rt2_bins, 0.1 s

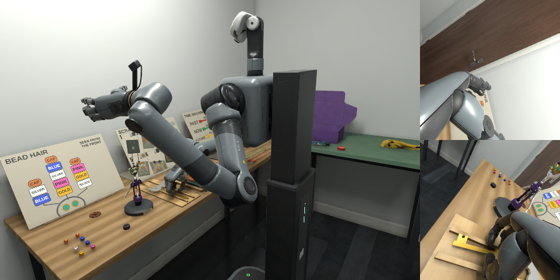R 351 175 819, 0 -2 -100, 23 97 -2, 5, tips 17 31 107, 25 62 109, 6 44 75, -13 40 67. L 283 492 1298, 88 -46 9, -47 -82 33, 96, tips 17 13 122, 29 -106 123, 6 -107 125, -18 -107 121. Base. Camera -450 915 1378, 60 -75 -28, -79 -62 -4

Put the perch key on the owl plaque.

0 128 128 127 128 128 130 243 128 128 128 128 128 128 128 128 128 128 128 128 128 128 128 128 128 128 0 128 128 128 128 128 128 128 128 128 128 128 128 128 128 128
